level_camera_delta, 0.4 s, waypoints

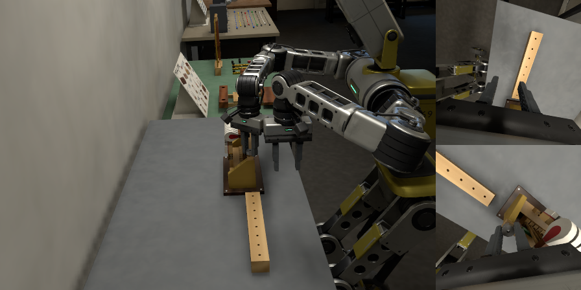R 65 597 1185, 0 100 0, -76 0 65, 24. L 142 522 945, 0 100 -1, -100 0 1, 42. Base. Camera 1522, -3 43 90, 100 6 0

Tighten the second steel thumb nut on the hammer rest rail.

R500500500500510500488 B500500500
